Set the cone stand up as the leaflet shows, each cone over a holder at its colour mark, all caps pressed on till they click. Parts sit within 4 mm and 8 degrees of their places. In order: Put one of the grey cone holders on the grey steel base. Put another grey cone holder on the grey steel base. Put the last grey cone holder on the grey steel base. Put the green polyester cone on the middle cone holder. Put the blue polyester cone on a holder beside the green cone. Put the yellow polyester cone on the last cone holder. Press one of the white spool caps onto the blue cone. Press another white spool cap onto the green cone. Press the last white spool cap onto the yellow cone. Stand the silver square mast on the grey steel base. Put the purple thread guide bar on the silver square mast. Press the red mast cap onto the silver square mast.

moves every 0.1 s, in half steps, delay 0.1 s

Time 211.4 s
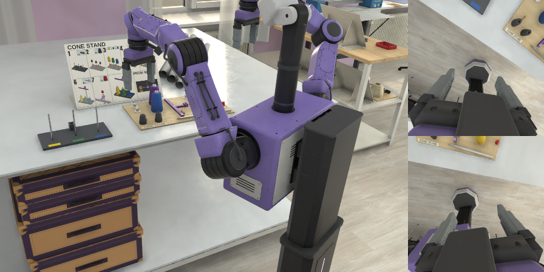C528 R544610633500600500567500575094e617594623 L449635587500600500566500575094e491585514

hold
R500496500 L500496500
R500484500e500486500 L500484500e500486500
R500470500e500470500 L500470500e500468500
R500454498e500454500 L500452500e500454500
R500442498e497444494 L500442498e500450500
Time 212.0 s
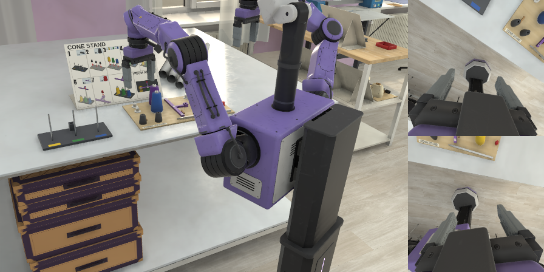C528 R543607634500600500567500575094e617592623 L449633587500600500566500575094e491583514

R500438500e497442494 L500440498e500450500
R500442500e497444494 L500442500e500450500
R500448500e500450500 L500448500e500450500
R500452500e502452502 L502452500e500450500
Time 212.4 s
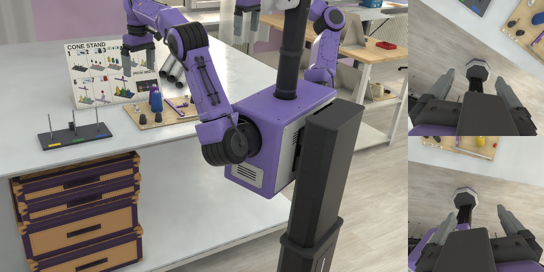C528 R543597633500600500567500575094e616582622 L449622586500600500566500575094e491574514

R500452500e500452500 L502452500e500450500
R502450500e500450500 L500450500e500452500
R502452498e500452500 L500452500e500452500
R500452498e500454502 L500454500e500452500
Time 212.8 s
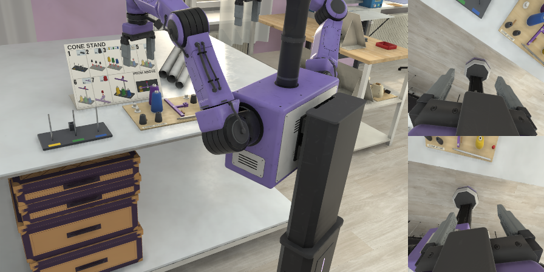C528 R544588634500600500567500575094e616573622 L449613587500600500567500575094e491565514

R500458500e502456504 L500458500e500452500
R500466500e503462508 L500466500e500452500
R500482500
hold
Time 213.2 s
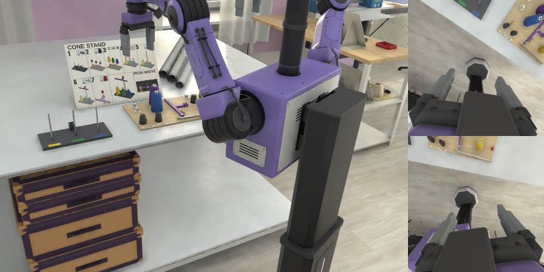C528 R544580633500600500567500575094e617565623 L449605587500600500566500575094e491556514

hold
hold
hold
hold
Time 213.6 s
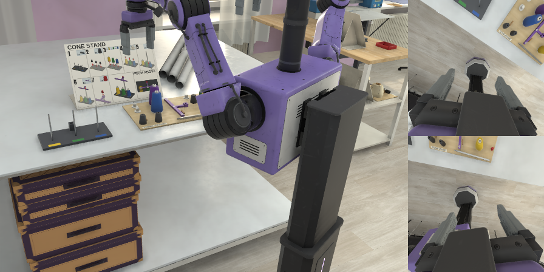C528 R543579633500600500567500575094e617564623 L449605587500600500566500575094e491554514

hold
B505500508
B513500523
L494500501 B522501540
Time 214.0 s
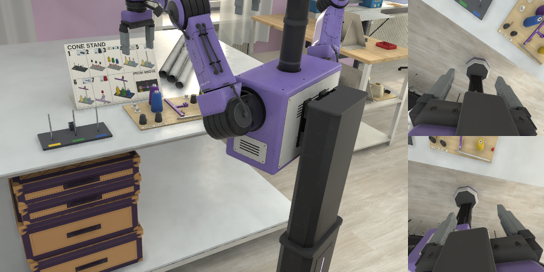C528 R542579633500600500565500576094e616564624 L448604585500600500565500576094e491554514

R486502504 B530501554
R484502502 L486506500 B536502563
R488502499 L490504497 B539502568
B538502567
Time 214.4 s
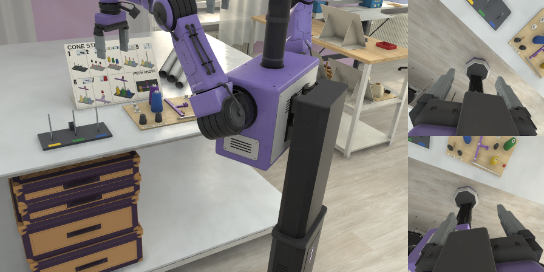C528 R511579636500600500552500585094e590564636 L426605572500600500552500585094e483554509

B534502559
B527501549
L508496499 B519501533
R510496501 B509501516
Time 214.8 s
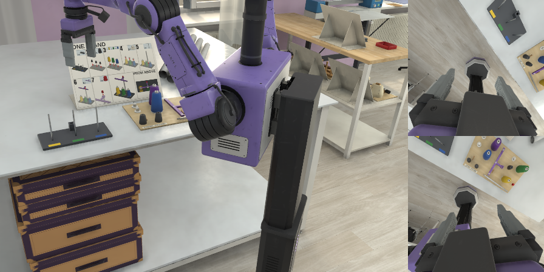C528 R481580632500600500537500593094e556564646 L408605555500600500537500593094e474554502

L508496503 B502500508
L511496505 B499500513
B499500528
R498500496 L498500496 B499500542
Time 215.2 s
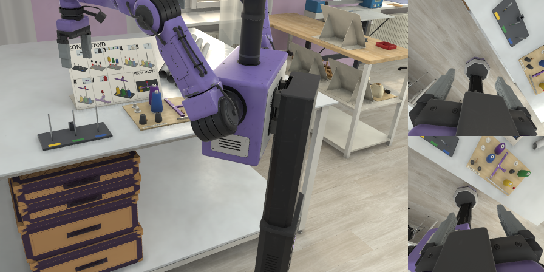C528 R477579630500600500534500594094e549564647 L407604551500600500533500594094e473554500

B500500553
R491500493 L493502491 B500500562
B499500569
L504498498 B499500574
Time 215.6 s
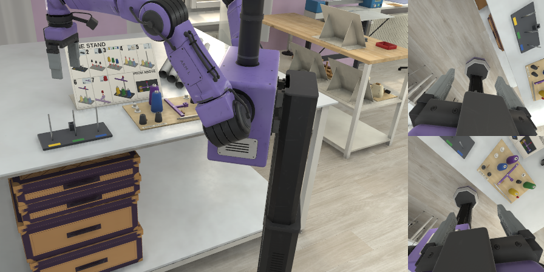C528 R461579616500600500518500598094e532564647 L405605527500600500518500598094e478554489

R506498499 B499500577
B499500578
B499500576
B500500572
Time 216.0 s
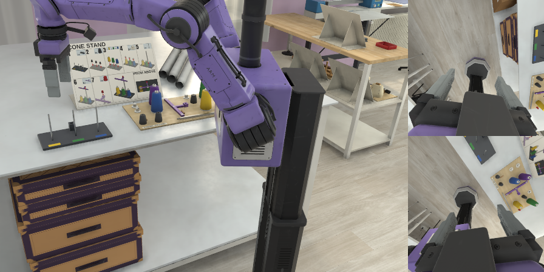C528 R445579595500600500495500600094e507564640 L411604495500600500495500600094e490554475

R500500500 B500500566
B499500559
B499500549
L502498504 B499500537
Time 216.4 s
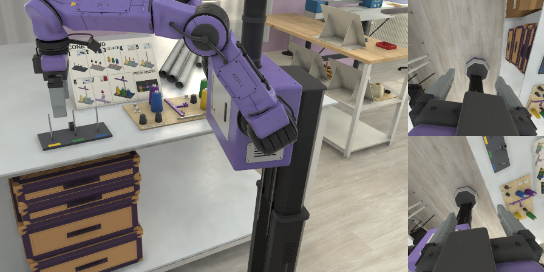C528 R434579574500600500476500597094e486564630 L420605469500600500476500597094e502554464

R502500504 B500500524
L498500504 B500500511
R499500506 L497500506
hold
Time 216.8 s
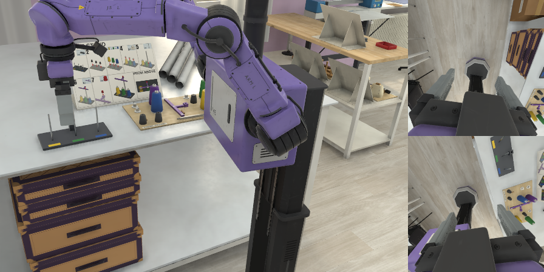C528 R432579567500600500470500595094e479564625 L424605461500600500470500595094e508554461

hold
hold
hold
hold
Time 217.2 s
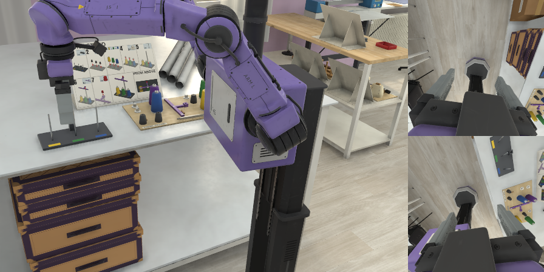C528 R432579568500600500470500595094e479564625 L424605463500600500470500595094e508554461

hold
hold
hold
R500502500
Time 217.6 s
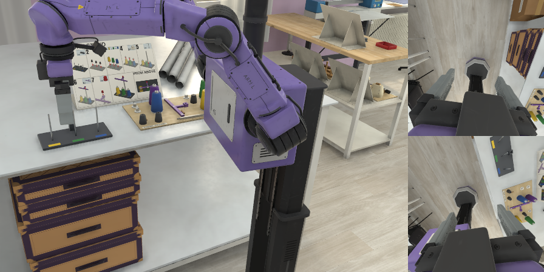C528 R432579568500600500470500596094e479564625 L424605462500600500470500595094e508554461

R500508500500500496500
R498520500501498490500
R496534504502498482500e496500496
R495548507501498476500e495498494
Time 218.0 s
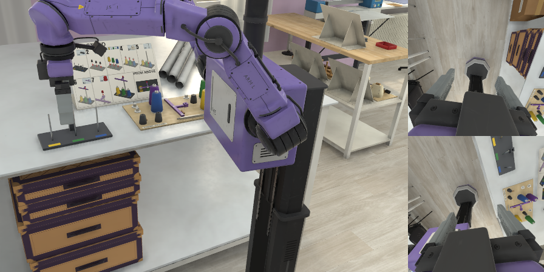C528 R432581568504600500470501595094e479564625 L424605462500600500470500595094e508554461

R495560509501498470500e495498494
R497572510498500464500e493500493
R500580516497500458500e491502493
R502588522493504455500e489502493
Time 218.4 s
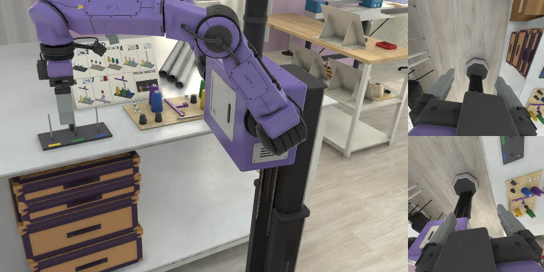C528 R431593569524597501470507595094e477564624 L424605462500600500470500595094e508554461

R505592528490506451500e489502493
R510594531486512449500e489502493
R512594537484516449500e489504493
R513594543481524452500e489504493
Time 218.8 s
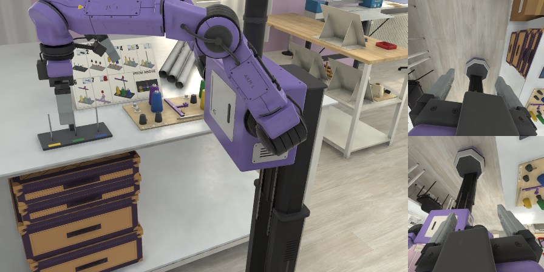C528 R432610574552585493479521595094e475564623 L424605462500600500470500595094e508554461

R514592549479530456500e489504493
R514588555477536460500e491502495
R517584561478542466500e493502495
R516580569479548472500e493500495
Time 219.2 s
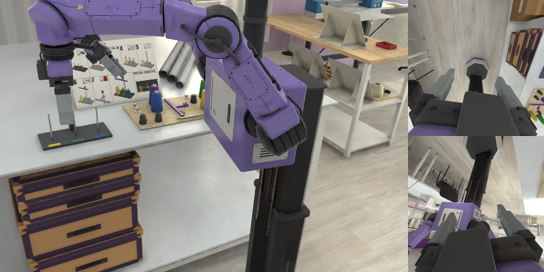C528 R435626583570565471505536593094e473565621 L424605462500600500470500595094e508554461

R517574577482552480500e495500494
R516568585487554489500e498498496
R516562591492556497500e500498496
R517556597496556502500e499496494
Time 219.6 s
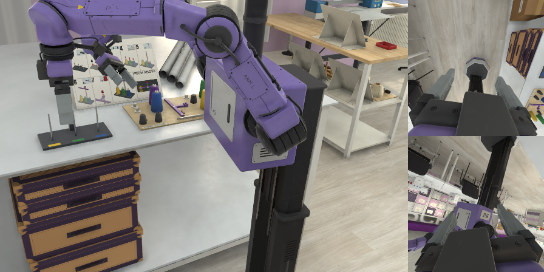C528 R437640597563552442539544581094e472565621 L424605462500600500470500595094e508554461

R520548602503556506500e499496494
R522540606507554511500e501494494
R524530606514550515500e503492494
R526522604516544516500e503492492
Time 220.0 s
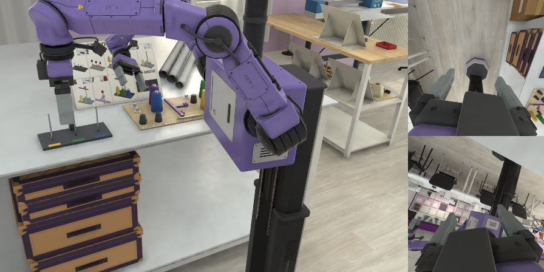C528 R440648616536554424563546563094e473565620 L424605462500600500470500595094e508554461

R527514600520540514500e501494492
R529508593520534514500e501494492
R530504585522530514500e501494492
R528500573519524512500e501494494
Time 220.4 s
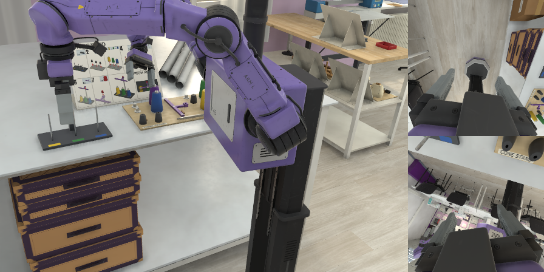C528 R445651634511565425573546551094e473564619 L424605462500600500470500595094e508554461

R523498560517520508500e501494494
R517496544513514507500e500496496
R513496531511508505500
R508498515
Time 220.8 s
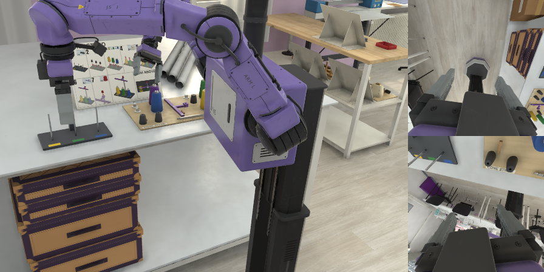C528 R449651645498572431576546546094e474563619 L424605462500600500470500595094e508554461

R503500506
hold
hold
R523512528512502499493
R549524557524504499484
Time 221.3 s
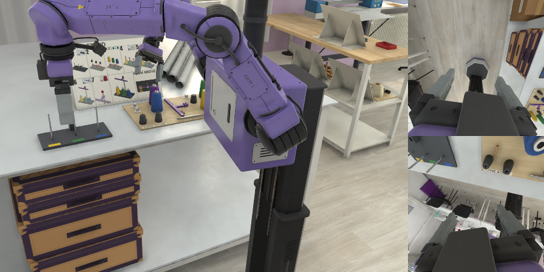C528 R449651647497574433576546547092e474562618 L424605462500600500470500595094e508554461

R572536583534504500500
R581540594538502500491e482518504
R586542599540502500500e481524508
R586542601542502499491e481526512
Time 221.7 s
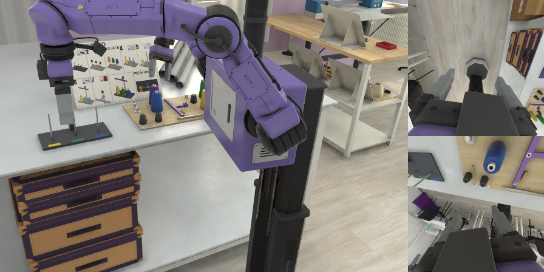C528 R462657662496586449577536553069e472564619 L424605462500600500470500595094e508554461

R586542601542502499500
R588542601544502499491
R588540601544504499500
R588540601544504499491
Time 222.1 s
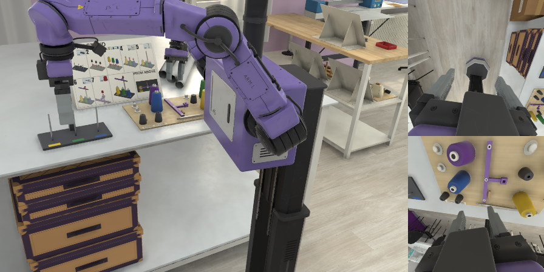C528 R477665680494596472577522560051e470569623 L424605462500600500470500595094e508554461

R586538601544504499500e506532536
R581536598542502497496
R569530581534502498500
R551522561526502499500
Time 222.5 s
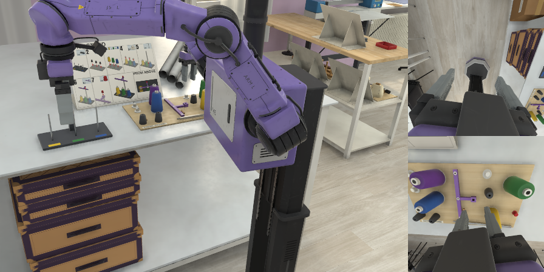C528 R491671698494600498579506562038e471574629 L424605462500600500470500595094e508555461

R530512535
R514504515508500499500
hold
hold
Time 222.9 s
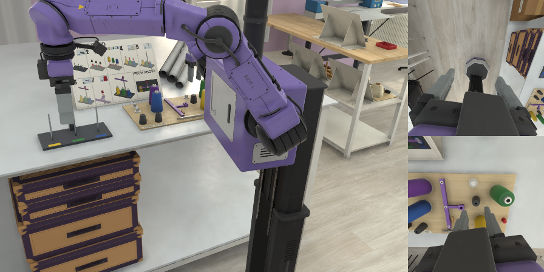C528 R497674704494600506579501561038e474577633 L424605463500600500470500595094e508555461

hold
R498528498
R498558498502500500500
R498584498
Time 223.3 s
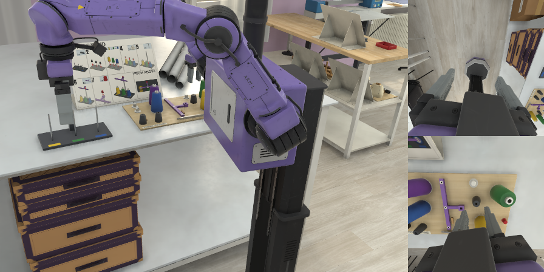C528 R496676704494600507579501561038e473577633 L424605462500600500470500595094e508555461

R498588500
R500576500
R502556498
R502532498
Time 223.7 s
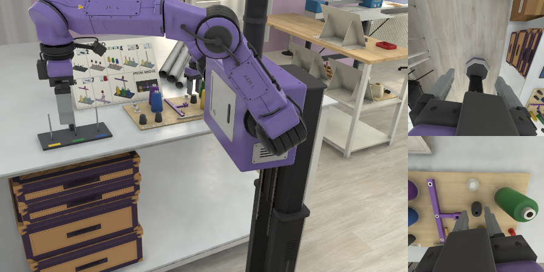C528 R496691704494600507579500561038e475583639 L424605463500600500470500595094e508555461

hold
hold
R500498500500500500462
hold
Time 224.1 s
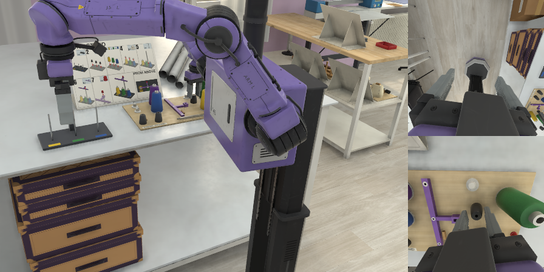C528 R496694704494600507579500561038e476585640 L424605462500600500470500595094e508555461

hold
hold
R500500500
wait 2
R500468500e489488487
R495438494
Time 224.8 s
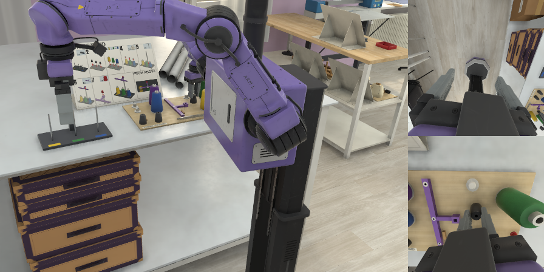C528 R496694704494600507579500561025e475585640 L424605462500600500470500595094e508555461

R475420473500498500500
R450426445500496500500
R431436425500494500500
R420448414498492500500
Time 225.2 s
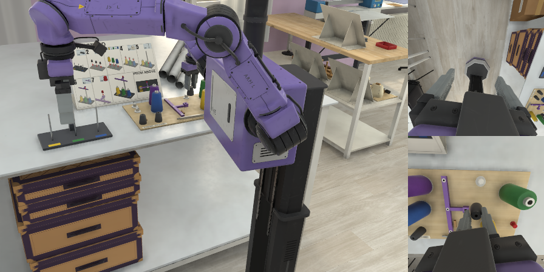C528 R491680698494600508578500562026e471577632 L424604463500600500470500595094e508554461

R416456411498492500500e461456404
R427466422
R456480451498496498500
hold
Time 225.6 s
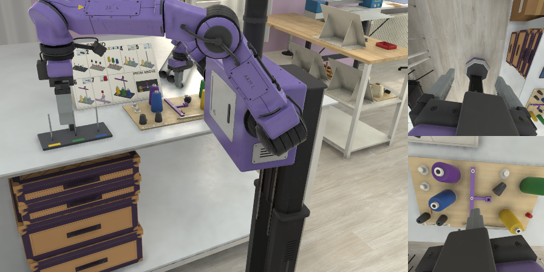C528 R477673683494600508576499566000e465569615 L424605462500600500470500595094e508554461

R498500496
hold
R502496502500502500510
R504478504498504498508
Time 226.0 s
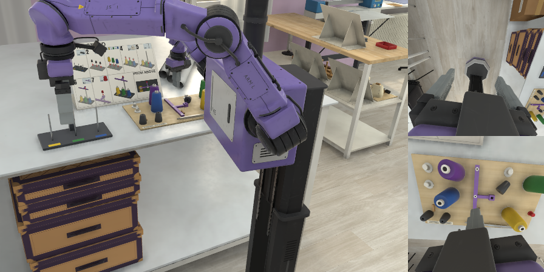C528 R476672682495600507575500566000e464568612 L424604463500600500470500595094e508554461

R507468509494510497504
R514486521485520496500
R521516530479528494509
R526538537475532493500
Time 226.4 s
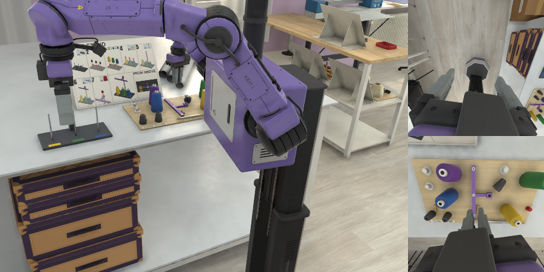C528 R478669684497600502580501560020e464568613 L424605462500600500470500595094e508554461

R527544539475534493507
R526544537477534491500
R524542534477534491506
R524540534477534493500
